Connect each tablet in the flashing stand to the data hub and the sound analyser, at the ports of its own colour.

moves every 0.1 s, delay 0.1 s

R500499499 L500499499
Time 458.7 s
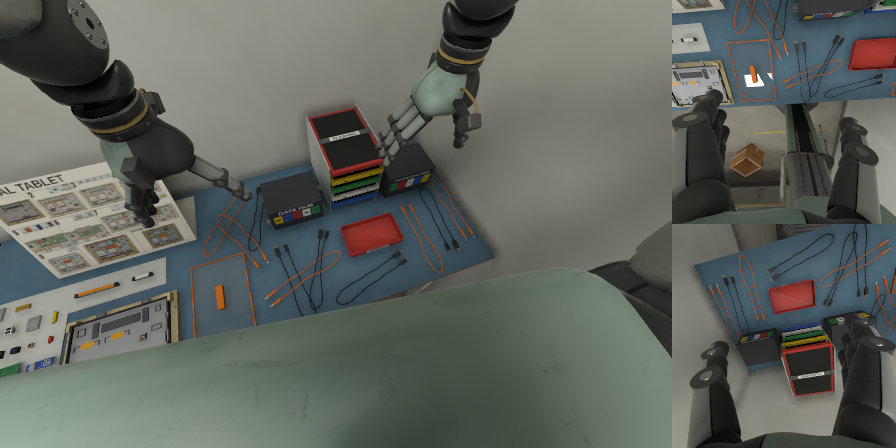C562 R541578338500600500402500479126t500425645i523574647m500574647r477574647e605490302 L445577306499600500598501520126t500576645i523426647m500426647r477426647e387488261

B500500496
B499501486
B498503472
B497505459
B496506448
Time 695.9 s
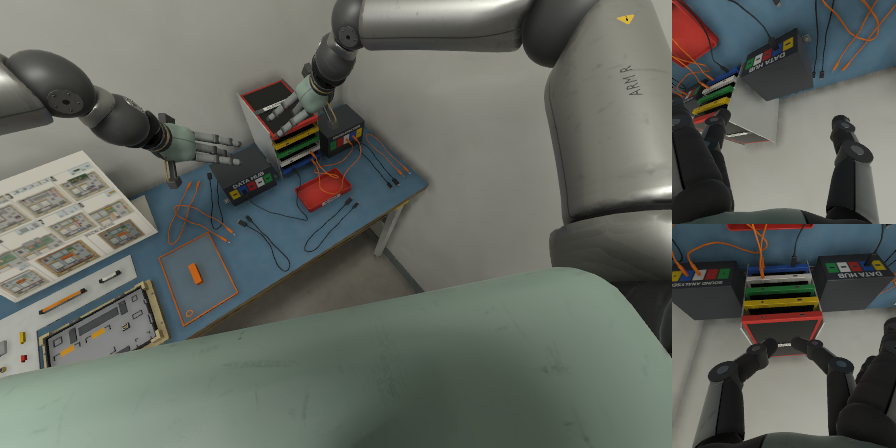C562 R479608400463583541422496437014t500484644i523602629m500515646r477600632e570528336 L413611363497586552400500495124t500570648i523397629m500429648r477398629e371527270

R506498494500498500500t500497500m500502500 L506502494499498499500t500502499m500501500
R511498489501496501500t500493500m500506500 L512505489497496497500t500497499m500505500
R517497483501494502500t500490500m500509500 L518509483495494496500t500493500m500508500
R524496477501491503500 L524512478493492495500t500490499m500510499
R529494472502489503500 L530516473491490494500t500489499m500510499e511500517
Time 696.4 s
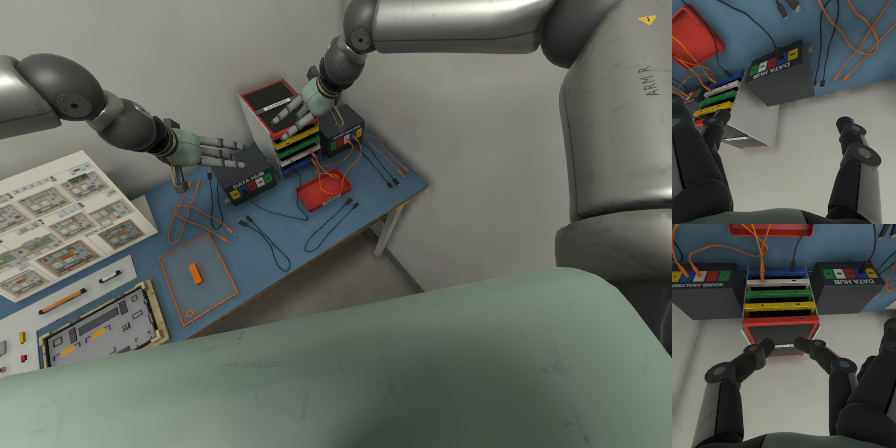C562 R483607396460583540426496433024t500479644i523602629m500520646r477600632e577528335 L418613358498588548401503489121t500571645i523397629m500432647r477398629e372527272

R533495468502487503500 L533519469489488493500t500491499m500510499e514500520
R533495466503486504500 L535520467488487493500t500493500m500510500
R533495466503486504500e548505475 L535520467488486493500t500494500m500511500
R534494466503486504500e546504471 L535521466488486494500t500494500m500512500
R533494466504487505500 L534521466489486495500t500493500m500512496
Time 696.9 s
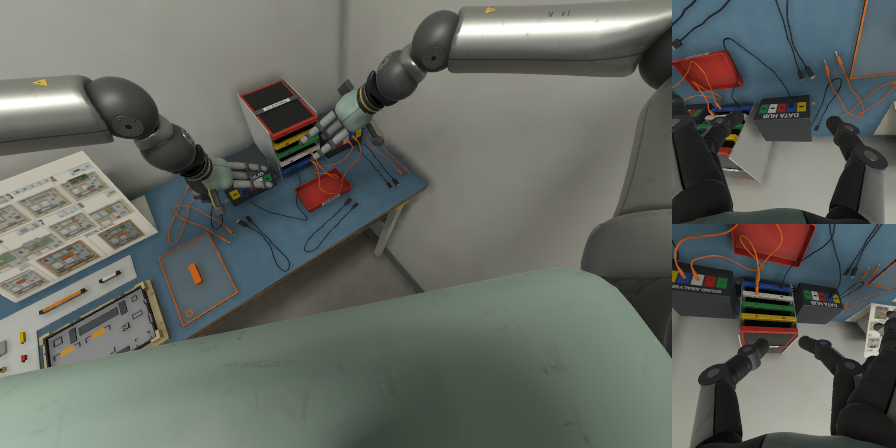C562 R499605379446578533444496417033t500473644i523602629m500525646r477600632e604529324 L435624342500596529407511465093t500559645i523397629m500447646r477398629e378529282

R532495466504487505500 L534524467489486495500t500492500m500512491
R530496468504488504500 L531526469489487496500t500491500m500511487
R525496473503490504500 L527529474490489497500t500491498m500510488e522518521
R519497479502492503500 L521532481492491498500t500491495m500510492e520520518
R513497485502494502500 L514534486495493499500t500491491m500510496e514522513
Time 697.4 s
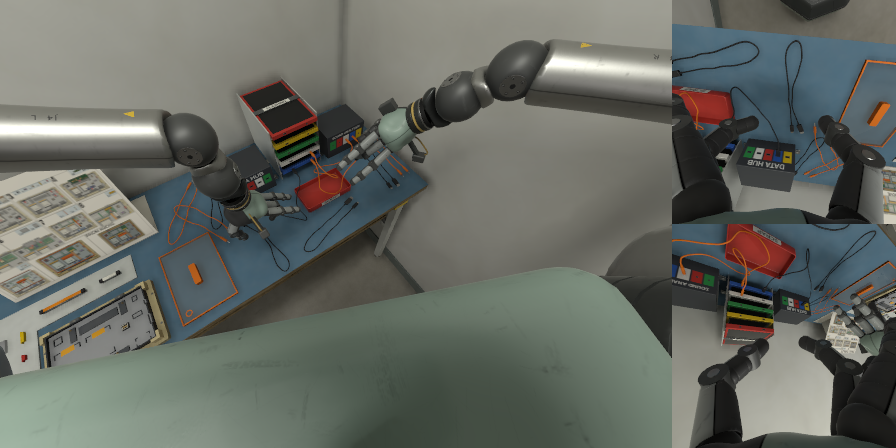C562 R516602363433570525464499407033t500473644i523602629m500525646r477600632e627535305 L452638326503599510420508441064t500548645i523397629m500466634r477398629e388536294

R508497489501496501500 L510535490497496499500t500491489m500510499
R504498493501498501500 L506536494498498499500t500490488m500510500
R502499495 L503538497499499499500t500490491m500511500
R501499497500499500500 L502537500t500491495m500505500
L501537500t500493499m500505500e509524503
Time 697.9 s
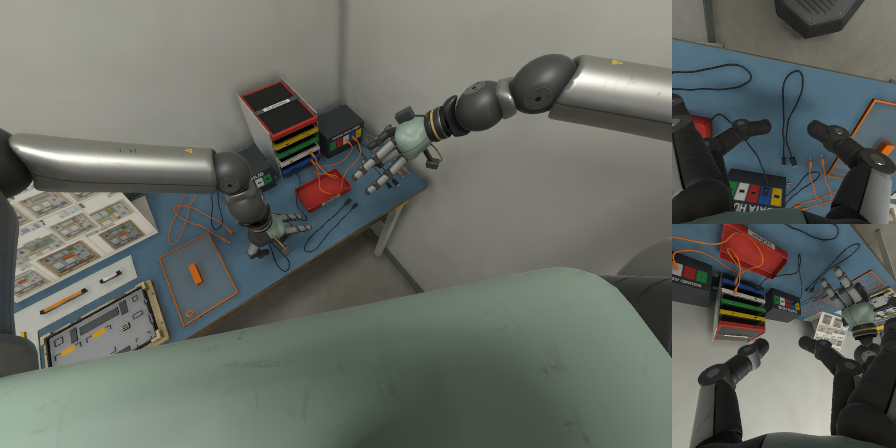C562 R521602358430568522470500404033t500473644i523602629m500525646r477600632e632538298 L458659321504600504425505434034t500533631i523397629m500481631r477398629e394551299

L501533500t500494500e509520503
L501530500t500493501e508518502
L500522500t500491500
L500515499t500495500
L499507499t500495500
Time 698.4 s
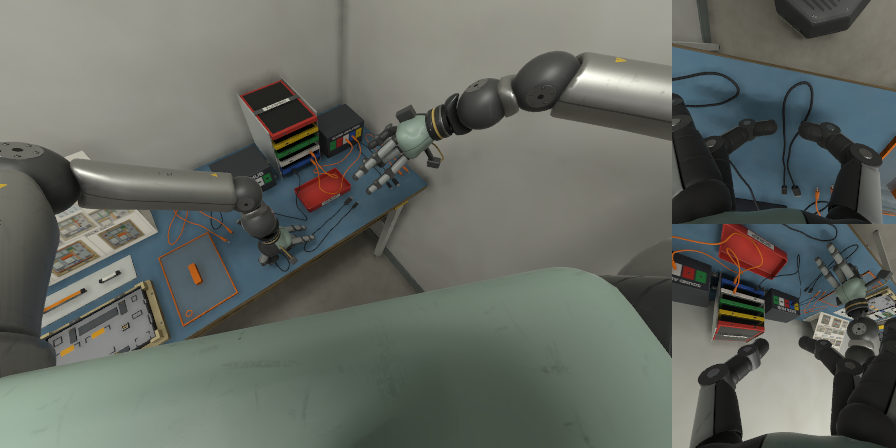C562 R521601357430568521471500404033t500473644i523602629m500525646r477600632e632538298 L459676322504600504425505434020t500523630i523397629m500485631r477398629e399561300

Lt500496500
R499499499 Lt500500499m500501499
Lt500497498i500501501m500506497r500502502
Lt500499499i500500499m500500499r500499500
Lt500498499i500501500m500502499r500500501
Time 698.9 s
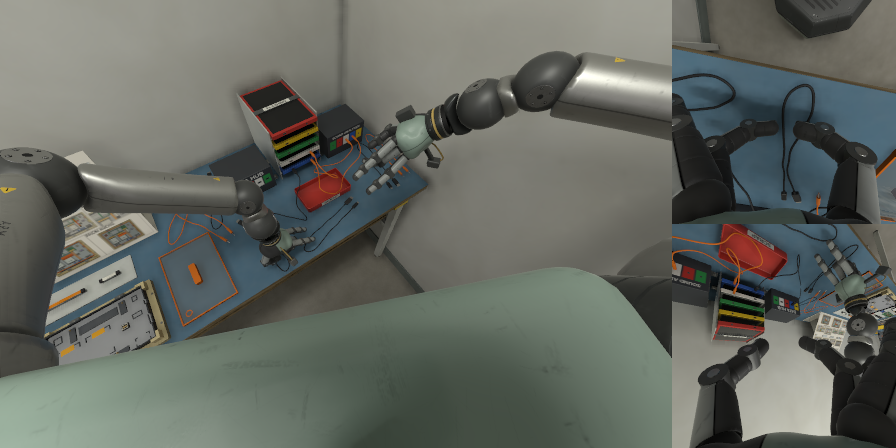C562 R521601358430568521471500404033t500473644i523602629m500525646r477600632e632538298 L459678322504600504425506434012t500518629i523397629m500488629r477398630e399562300

R498499498 L499499499t500498501i500500499m500497502r500499499
R497499498 L498499499i500496497
Li500496496m500498501
Lt500499500r500498498
Li500499499
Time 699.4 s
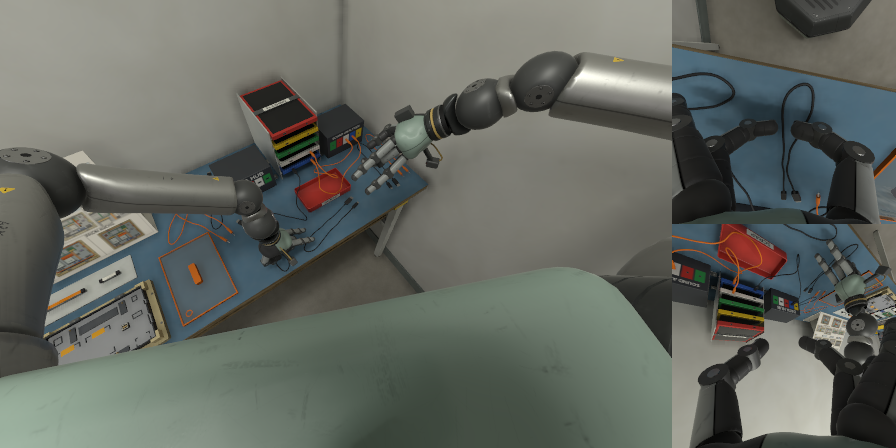C562 R521601357430568521471500404033t500473644i523602629m500525646r477600632e632538299 L459678322504600504425506434012t500516629i523398630m500486631r477400632e399562300

Lr500497498
L499500499500499500500
L500502500r500497497
L500503500
L500504500500499500500r500499499
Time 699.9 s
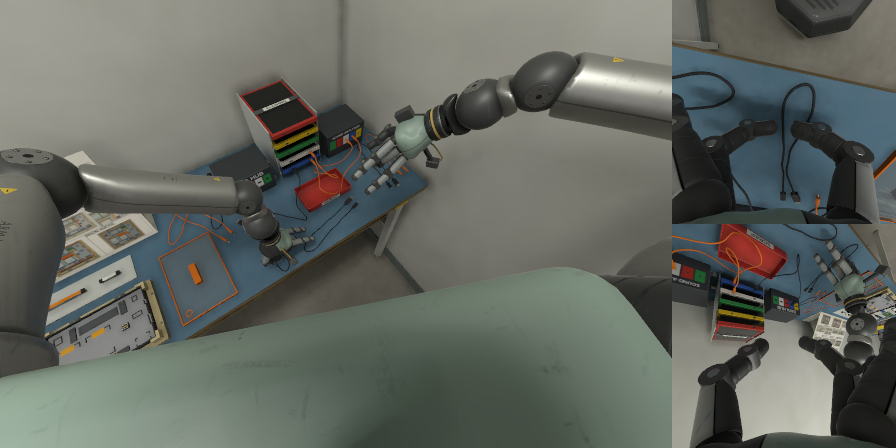C562 R521601357430568521471500404033t500473644i523602629m500525646r477600632e632538299 L459679322504600504425506434012t500516629i523397629m500486631r477398630e399563300

L500504499
L501504499
L500503500500499500500
L500503500
L500504500
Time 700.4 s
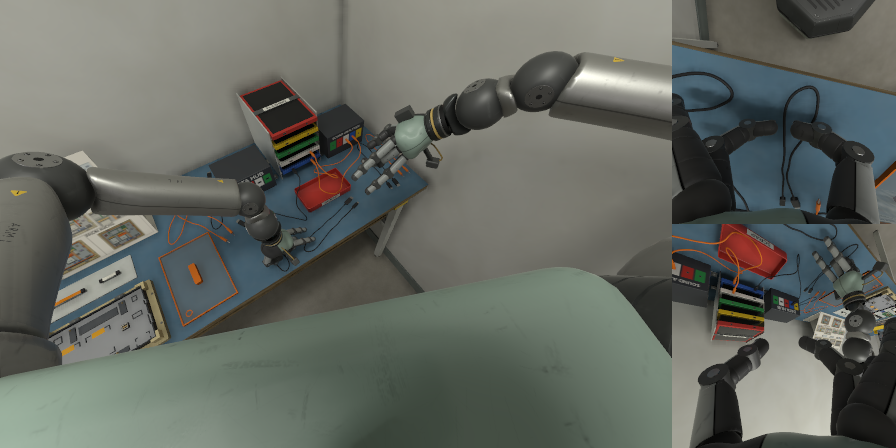C562 R521601357430568521471500404033t500473644i523602629m500525646r477600632e632538298 L459681323504600504427505432012t500516629i523397629m500486631r477397629e400564300

L499504499
L499504499
L499504499
L499504499
L499504499
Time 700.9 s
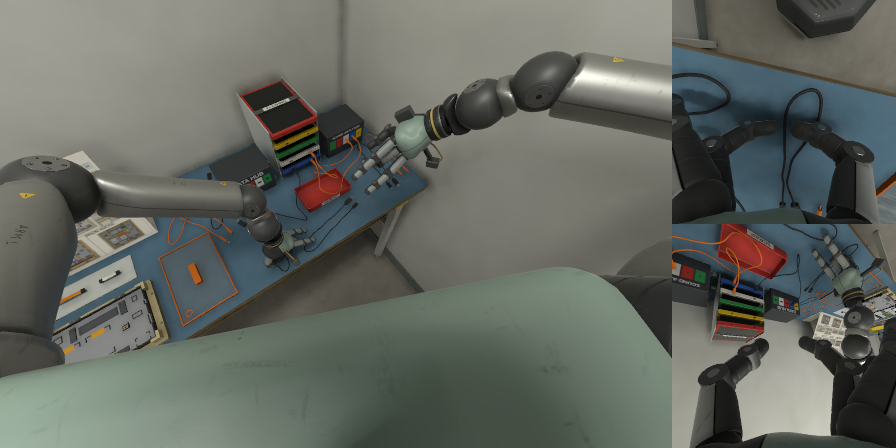C562 R521601357430568521471500404033t500473644i523602629m500525646r477600632e632538298 L459683323504600504426505432012t500516629i523397629m500486631r477397629e401566300

L500504499
L500503499
L499503499
L499504499
L499499499
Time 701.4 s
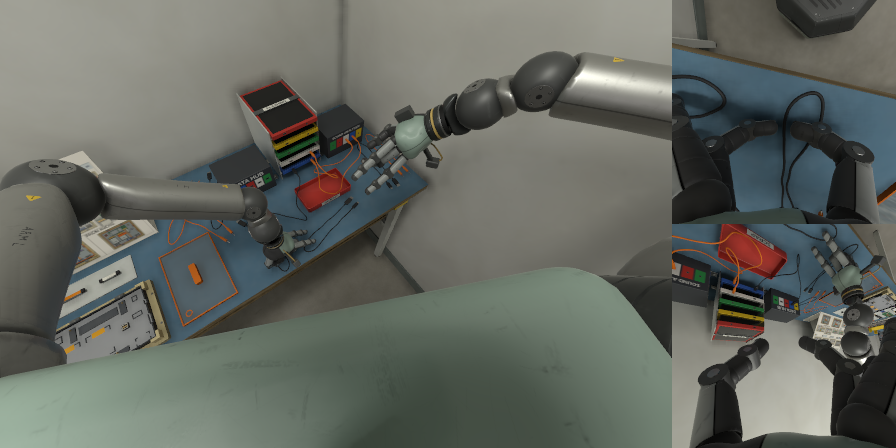C562 R521601357430568521471500404033t500473644i523602629m500525646r477600632e632538299 L459685323504600504426505432012t500515628i523397629m500486631r477397629e401567300

hold
Lt500501501
hold
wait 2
Lt500499500m500502500
Lt500495500m500505500
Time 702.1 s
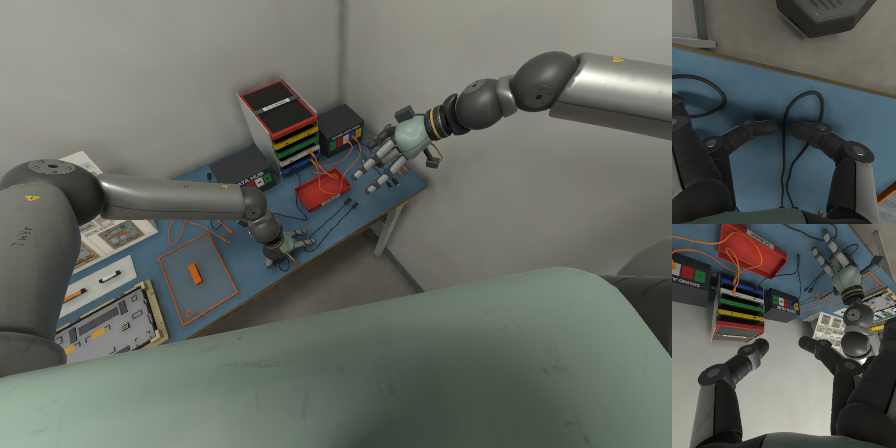C562 R521601357430568521471500404033t500473644i523602629m500525646r477600632e632538299 L459685323504600504427505432012t500516629i523397629m500486631r477397629e401567300

hold
Lm500505500
Lt500496500m500505500
Lt500496500m500505500
L500500499t500496500m500505500
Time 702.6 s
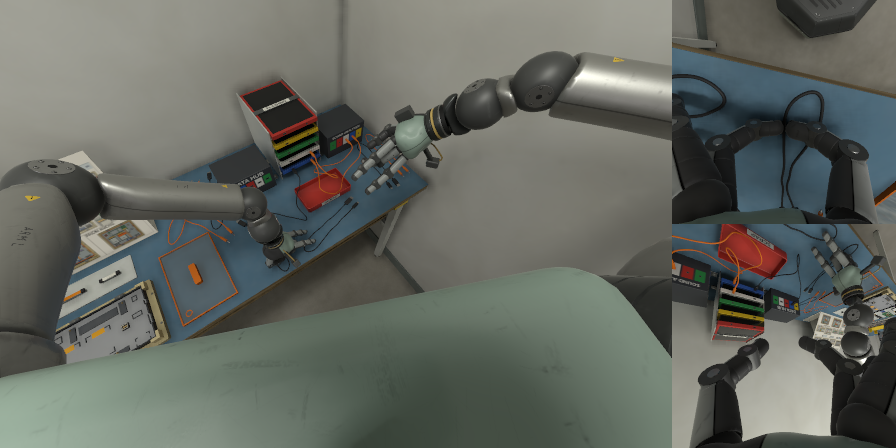C562 R521601357430568521471500404033t500473644i523602629m500525646r477600632e632538298 L459685323504600504427505432001t500511629i523397629m500492631r477397629e401567300

Lt500496500m500505500
L499501499t500496500m500505500
Lt500495499m500501499
Lt500498498i500501501m500504497r500501501
Lt500496497i500505504m500508496r500505504
Lt500495496i500506505m500511494r500506505
L500500499i500506505r500506505
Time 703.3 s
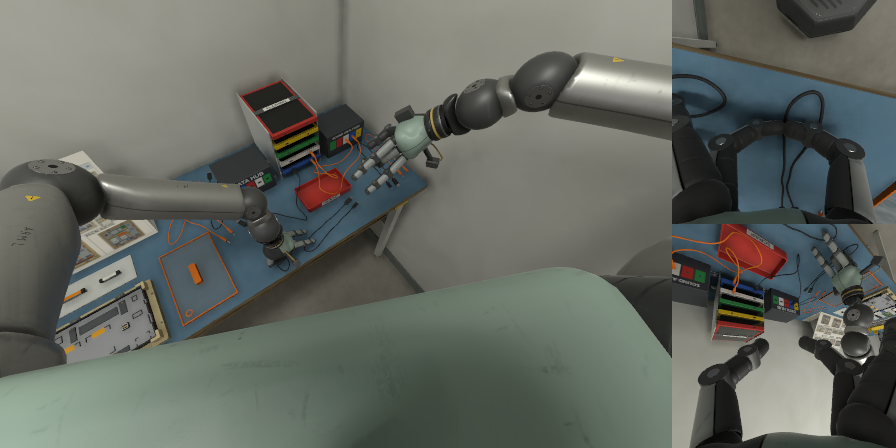C562 R521601358430568521471500404033t500473644i523602629m500525646r477600632e632538299 L459685323504600504427505432000t500508629i523399630m500494631r477399630e401568300

L499496499i500506505r500506505
L499492499i500506505r500506505
L499488499i500507505r500507505
L500486498i500507504r500507504
L500480498i500504503r500506504
